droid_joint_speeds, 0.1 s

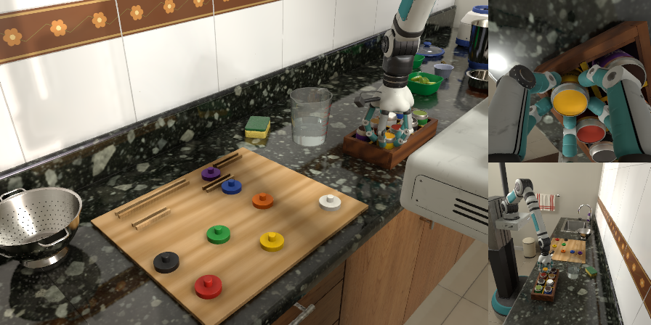R joints 40 50 101 0 29 40, 459 -335 917, -1 1 -100, 17 -98 -1, 46, tips 0 -31 147, 30 -10 147, 19 25 147, -18 25 147, -29 -9 147. Torso joints 842. Base. Camera -30 664 1463, 63 -60 -50, -70 -71 -3

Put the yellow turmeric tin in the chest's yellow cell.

[0.00, -0.06, 0.03, 0.00, 0.03, -0.01, 0.70, 0.000, -0.010, 0.003, 0.000, 0.000, 0.000, 0.004, 0.013, 0.002, -0.013, 0.007, 0.003, 0.000, 0.000, 0.000, 0.001, 0.000, 0.000, 0.00]
